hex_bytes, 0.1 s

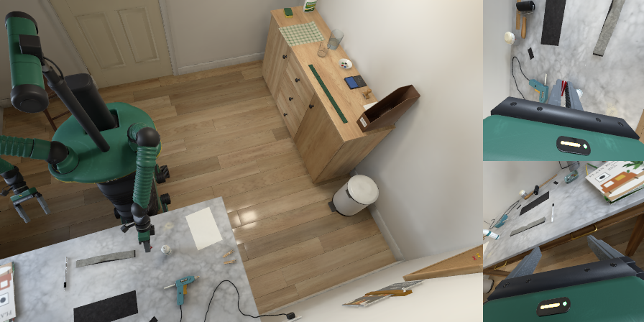R -969 1511 412, 43 57 -70, -90 29 -32, 110. L -354 1426 240, 1 88 -48, -21 47 86, 11. Base. Camera 1617, 6 89 46, 100 -7 0

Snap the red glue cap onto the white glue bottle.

8008008008008008000007A88237EA7D27409A0FFB800800800
